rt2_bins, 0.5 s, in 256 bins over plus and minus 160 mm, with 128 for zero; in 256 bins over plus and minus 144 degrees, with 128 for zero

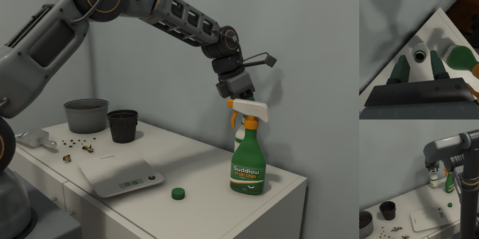R 666 -121 173, 34 -25 -91, -58 -82 0, 46. Camera -62 -572 412, 69 66 -31, 69 -72 0

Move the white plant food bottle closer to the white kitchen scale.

0 133 125 114 128 128 128 136
